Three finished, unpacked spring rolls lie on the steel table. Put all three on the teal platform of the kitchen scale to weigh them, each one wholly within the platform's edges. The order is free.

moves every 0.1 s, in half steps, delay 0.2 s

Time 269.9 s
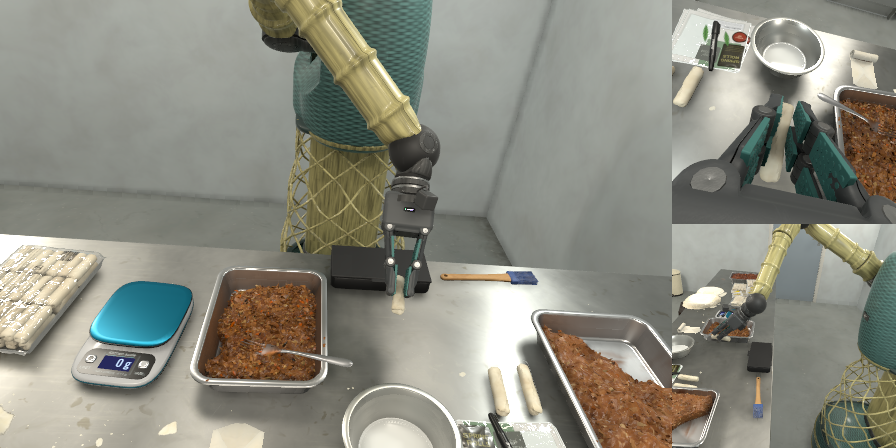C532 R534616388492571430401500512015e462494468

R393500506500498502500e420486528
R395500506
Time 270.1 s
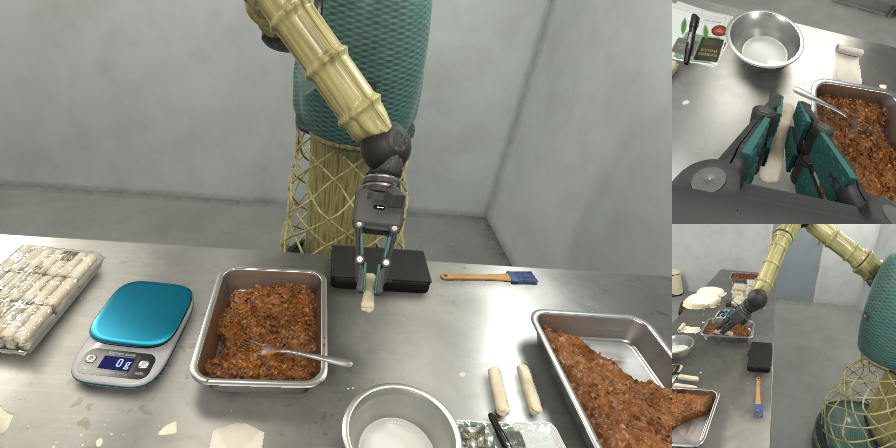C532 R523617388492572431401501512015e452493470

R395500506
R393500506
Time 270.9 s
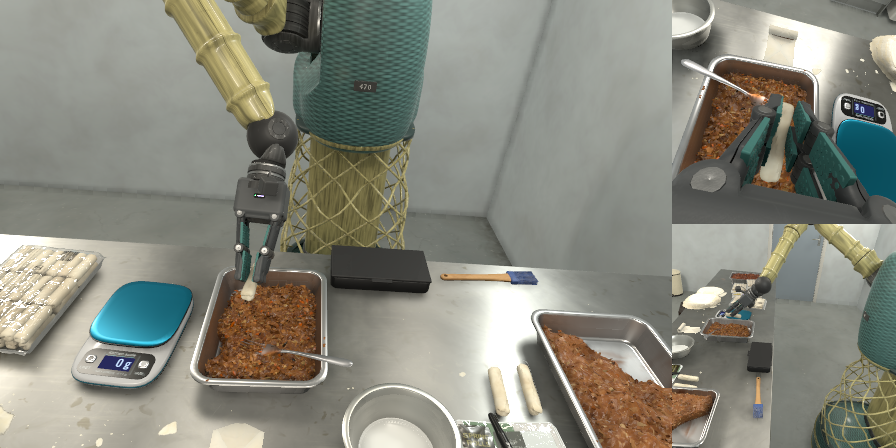C532 R475617391494572431400500510015e415492485

R393500506e438500549
R395500506500498500500e440502550
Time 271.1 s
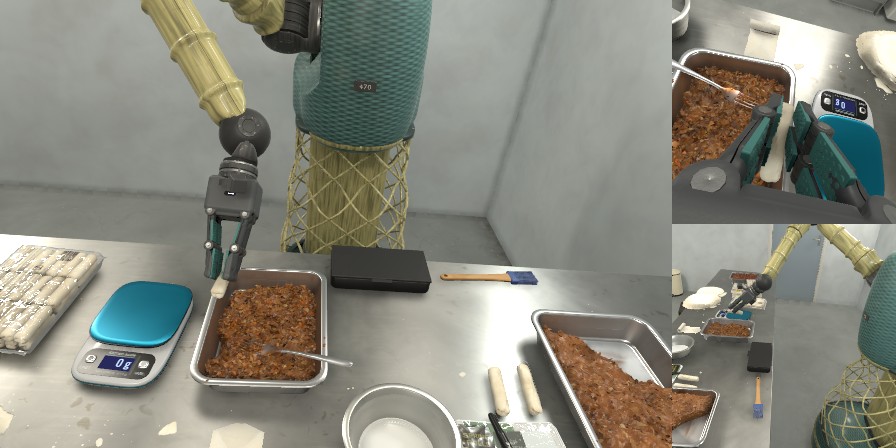C532 R464617392494572431400500510015e406492491

R395506506
R397512506
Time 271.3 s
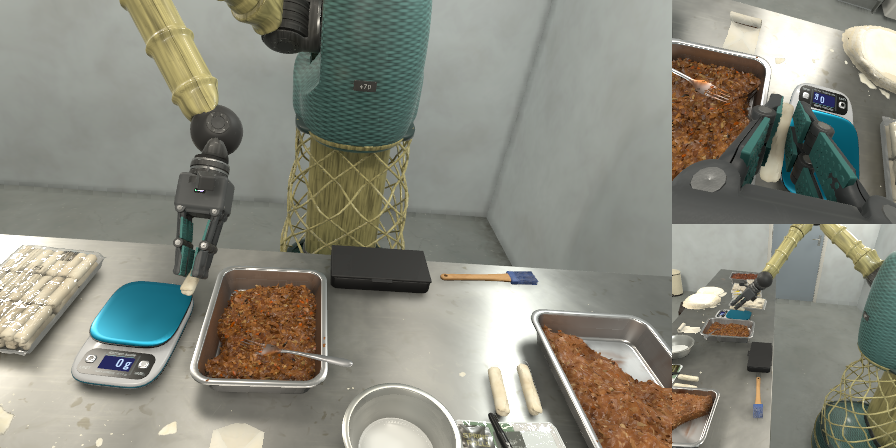C532 R452617392494572431400500509015e399493496

R405520506
R418526506
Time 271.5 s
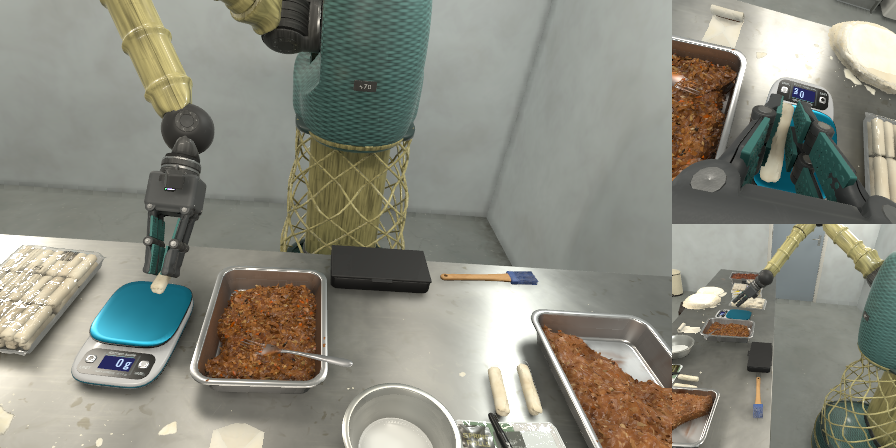C532 R440618393495572431400500508015e392494502

R438528504
R458526504
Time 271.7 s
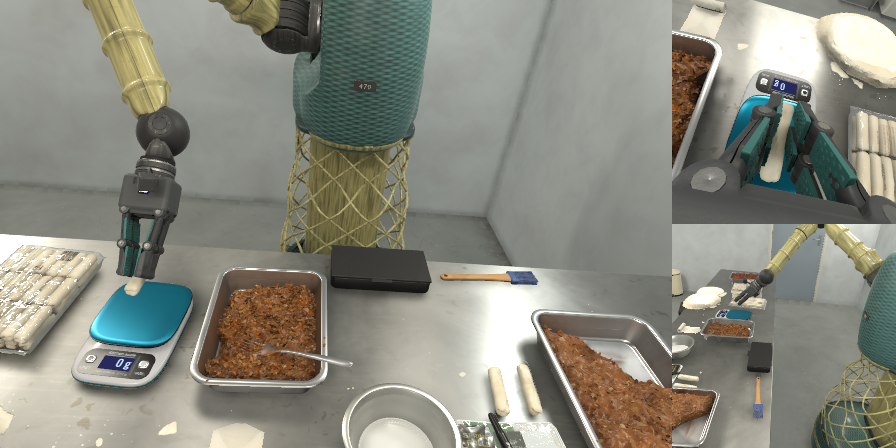C532 R430620393495572431400500508015e386496506

R478516502
hold
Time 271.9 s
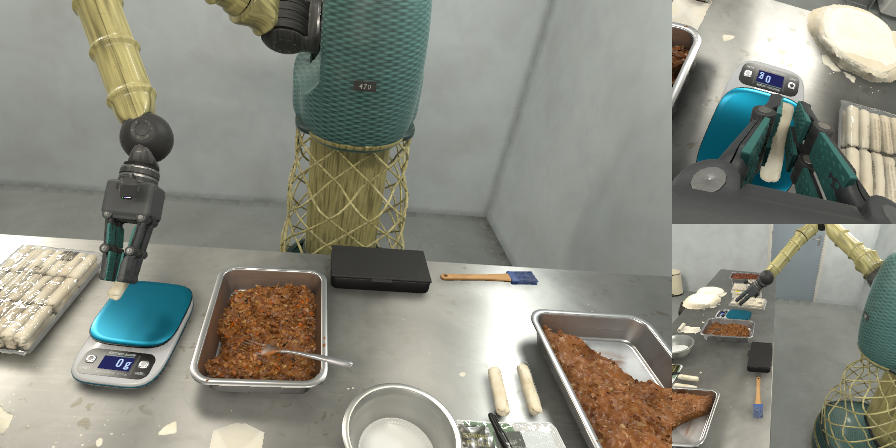C532 R424624394495572431400501508015e382499508

hold
R502498502
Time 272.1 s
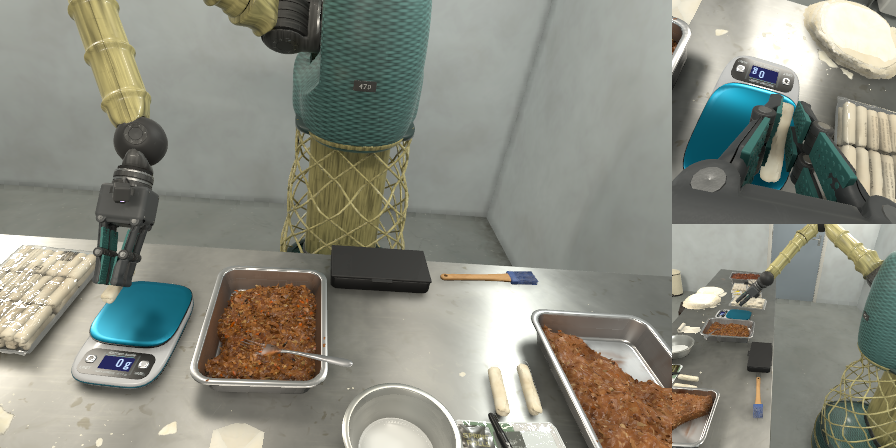C532 R422625394495572431400500508015e380501509

hold
hold
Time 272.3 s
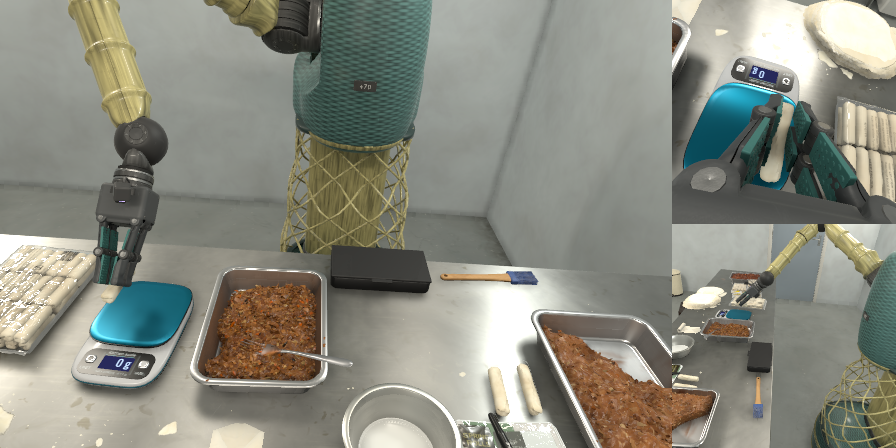C532 R422625394494572431400500508015e380501509

R500512498
R499526494500498500500
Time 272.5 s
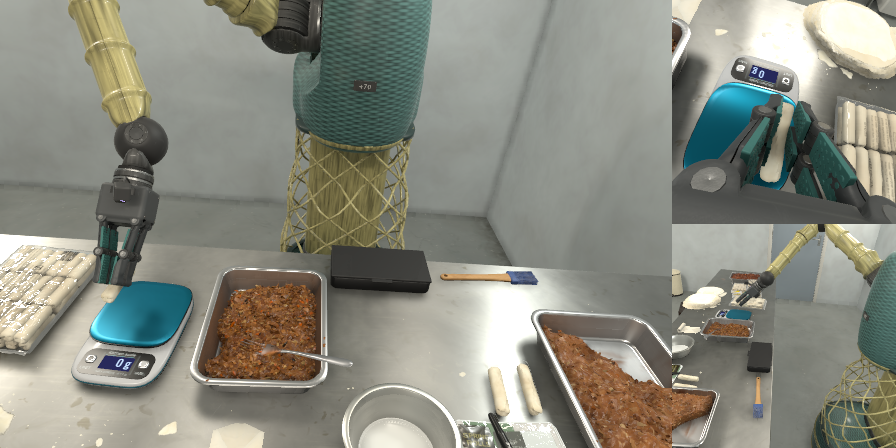C532 R422625394494572431400500509015e380501509

R499534494
R499534494
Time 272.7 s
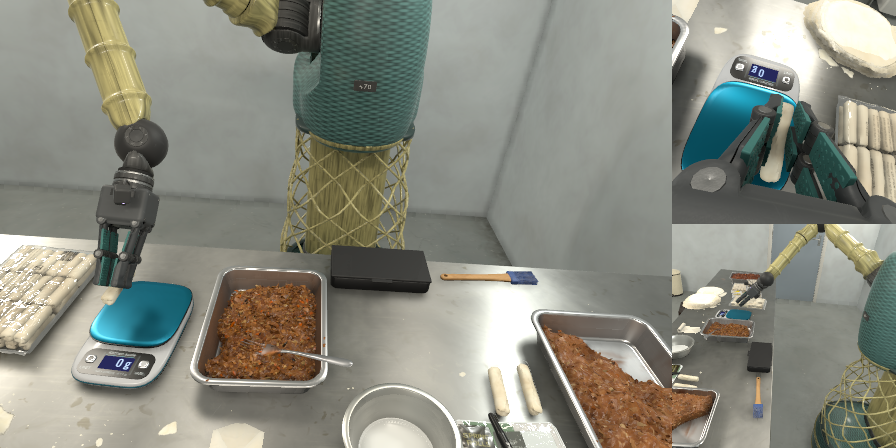C532 R422627394494573431400500508015e380502509

R499528496e501520485
R500520498e502514489
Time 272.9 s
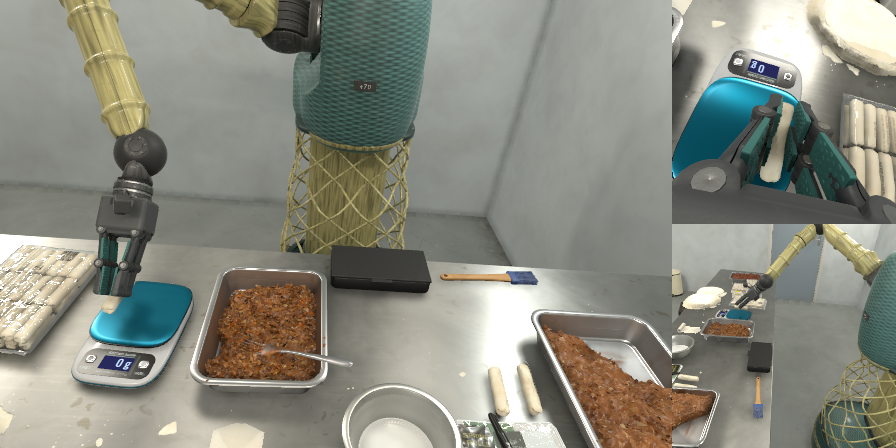C532 R422631393495573431400500508015e379505507

R502510498e497510496
R500506500500500500510
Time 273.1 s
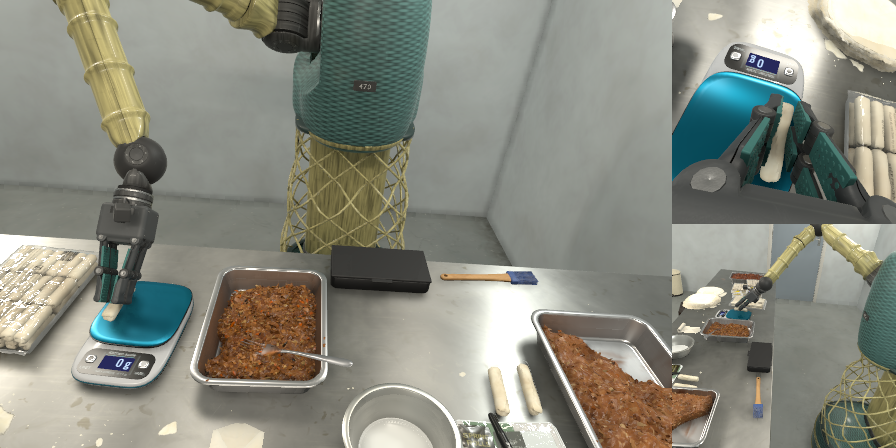C532 R421634392495573431400500508015e380508506

R500502500
hold
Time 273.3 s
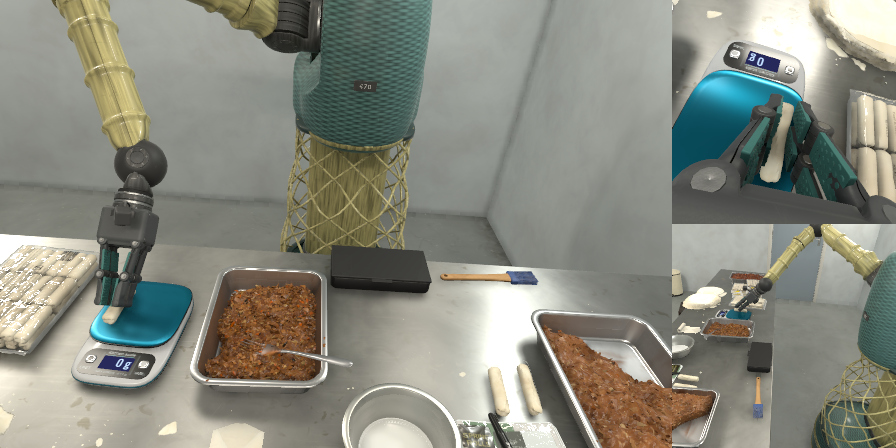C532 R421635392495572431400500508015e379509505

hold
hold
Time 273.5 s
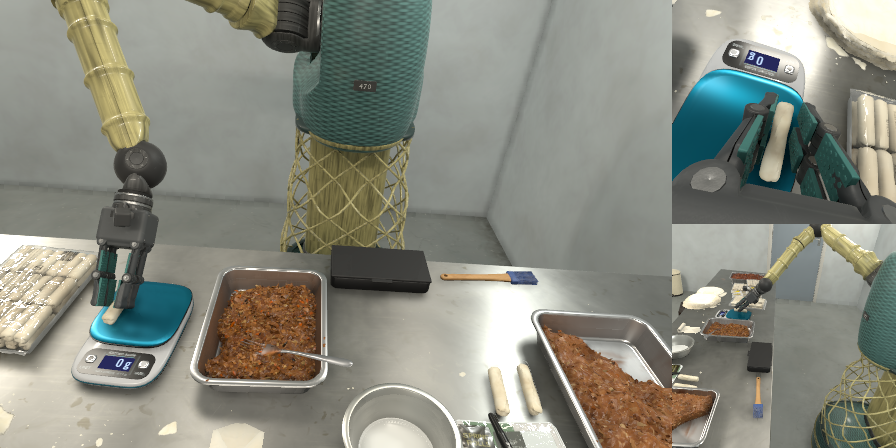C532 R421635392495573431400500508025e379510505

hold
hold
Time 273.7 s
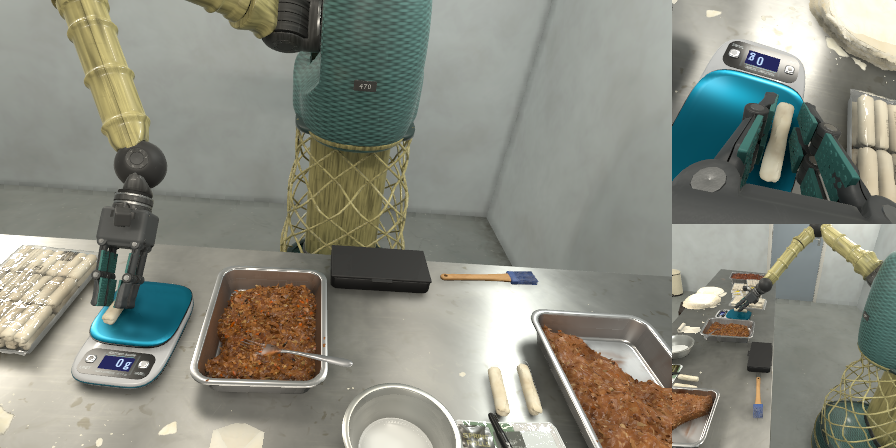C532 R421635392495572431400500508025e379510505

hold
R502498502
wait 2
R504476501
R509452504
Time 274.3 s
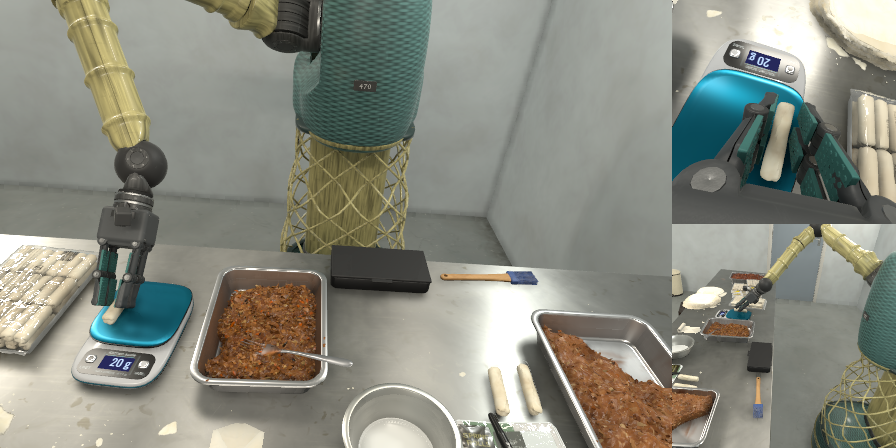C532 R421635392495573431400500508025e379509505

R522428506
R537422503500500502503
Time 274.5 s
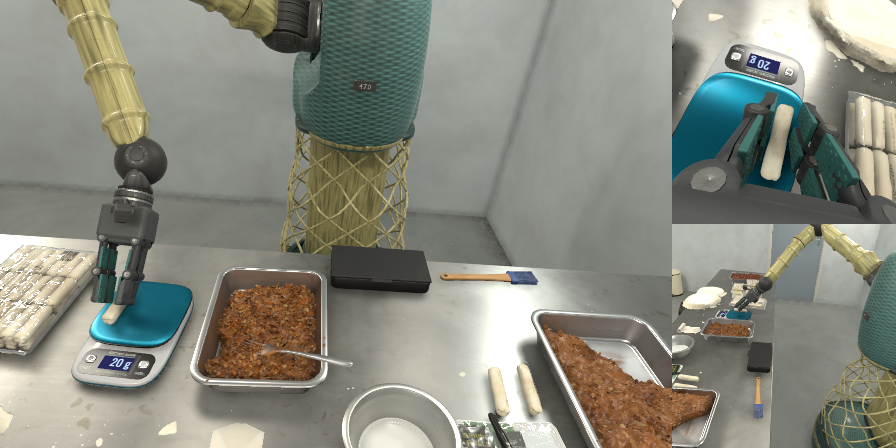C532 R422632392495572431400500508025e379508506

R566436495
R591460486500502500507
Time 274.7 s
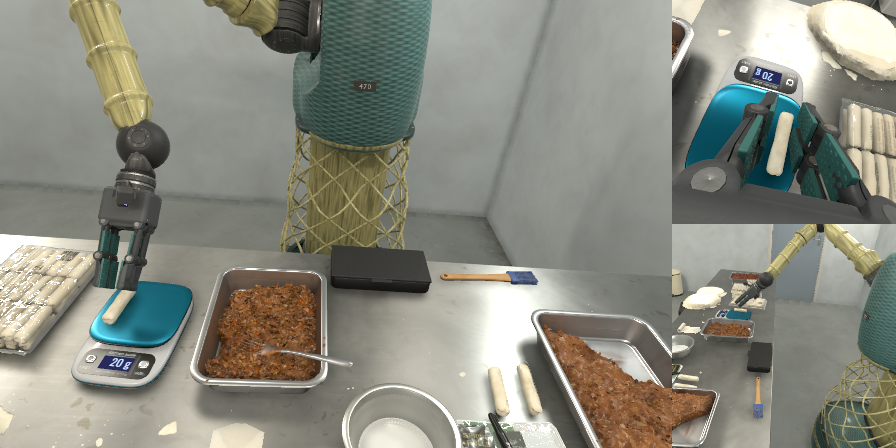C532 R424624393495572431400500508025e381502508

R604482482e562478451
R606496481500502500503e566488442
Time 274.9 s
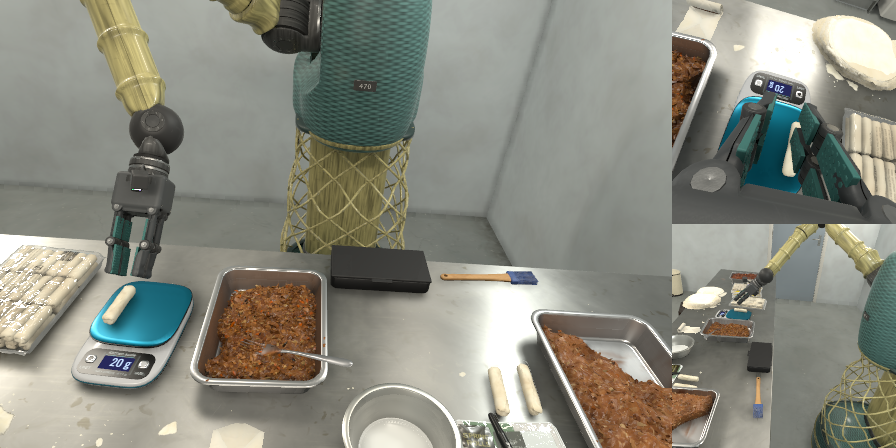C532 R433617392495572431400500508031e386495507

R608498481e564496443
R608500481498500500503e567500444
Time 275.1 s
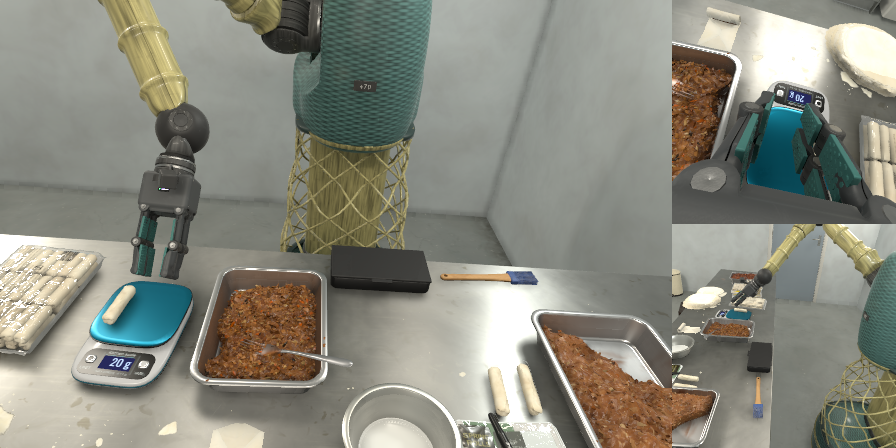C532 R444616390494572431400500509034e392493502

R608500481e571500446
R608500481e573500447
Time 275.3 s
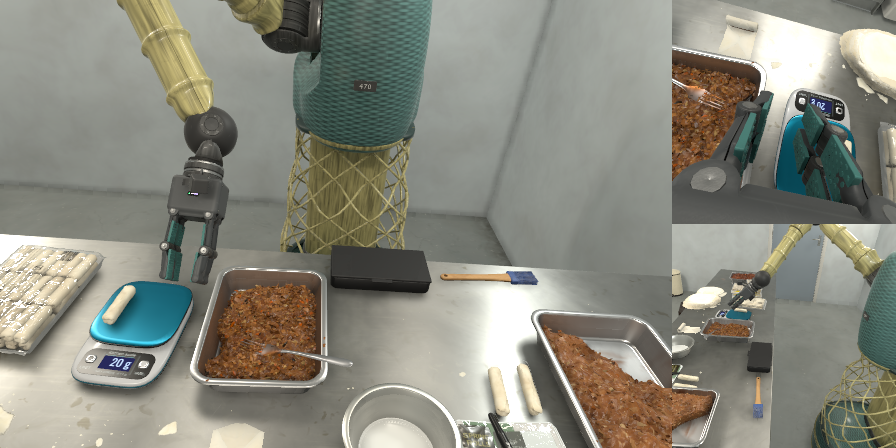C532 R456616388494572431400500509037e400492495

R609500483500502500500e576500451
R609500483e580504452
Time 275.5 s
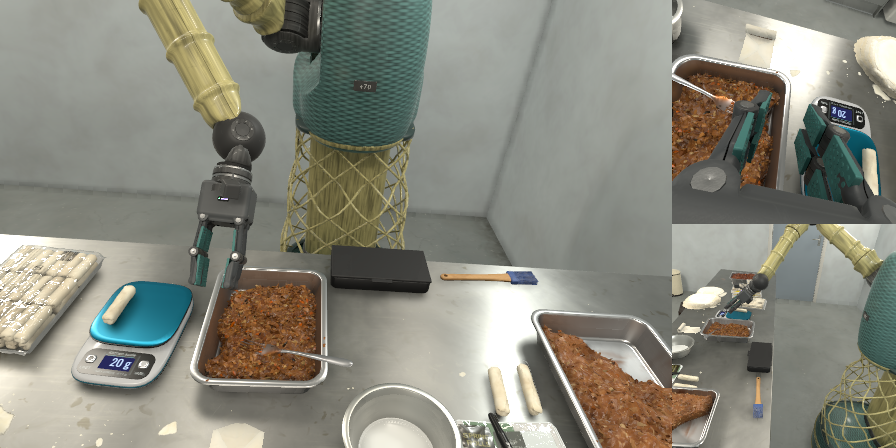C532 R468616386493572431400500509038e408492489

R608500481498500500500e581504456
R608500481498500498503e584504459
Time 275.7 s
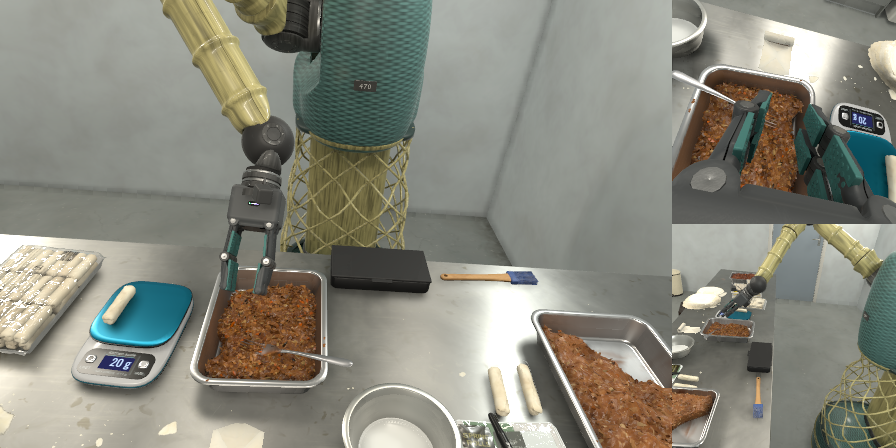C532 R480617384492572431401500510038e417492484

R608500481498502498503
R609500483
